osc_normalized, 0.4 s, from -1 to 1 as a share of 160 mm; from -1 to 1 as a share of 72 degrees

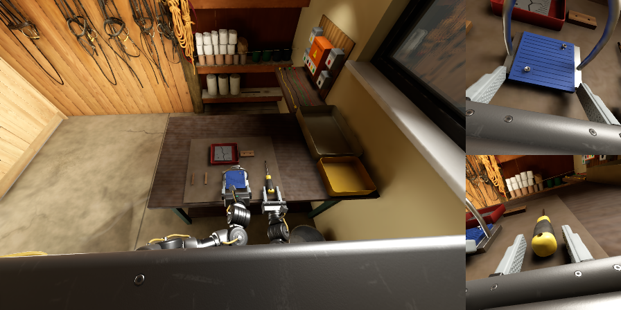R 442 -211 28, 100 -2 -6, -2 -100 -1, 56. L 453 -32 37, 82 0 -57, 1 -100 0, 110. Base. Head -2 55. Camera 122 -3 818, 57 -2 -82, -4 -100 0

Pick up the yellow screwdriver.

[0.045, 0.000, -0.014, 0.000, 0.000, 0.000, -0.03, 0.031, 0.000, -0.022, 0.000, 0.000, 0.000, -1.00, 0.000, 0.000, 0.000, 0.000, 0.000]
